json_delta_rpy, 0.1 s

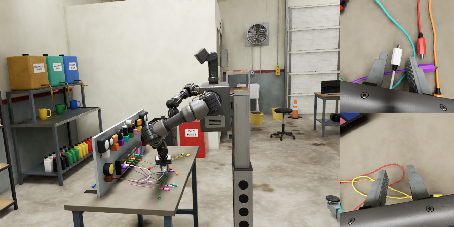R 460 -424 984, 40 -11 -91, -25 -97 0, 33. L 415 -88 830, 6 -50 -86, -99 -12 0, 33. Base. Camera 23 1906 1584, 16 -97 -17, -99 -15 -5

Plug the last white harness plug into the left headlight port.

{"left": {"position": {"x": 0.4, "y": -1.4, "z": -2.6}, "grip": 0.27}}
